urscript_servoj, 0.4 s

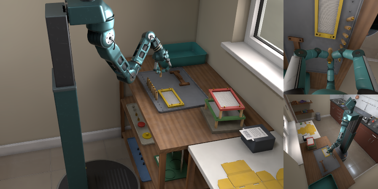R joints -40 27 107 -36 -106 -140, 456 231 131, 2 -1 -100, -94 33 -3, 9, tips 0 -15 136, 10 6 136, -10 6 136. Torso joints 618. Base. Camera -92 -1473 1056, 21 83 -52, 97 -24 0
servoj([-0.7008, 0.4664, 1.8734, -0.6364, -1.8527, -2.4426])
rq_move(239)
set_thumb([0.000, -0.015, 0.136])
set_index([0.010, 0.006, 0.136])
set_middle([-0.010, 0.006, 0.136])
set_torso([0.618])
set_base([0.000, 0.000, 0.0000])

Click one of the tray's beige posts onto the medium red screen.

servoj([-0.4656, 0.4786, 1.9312, -0.5568, -1.8126, -2.6076])
rq_move(255)
set_thumb([0.000, -0.011, 0.133])
set_index([0.003, 0.002, 0.131])
set_middle([-0.003, 0.002, 0.131])
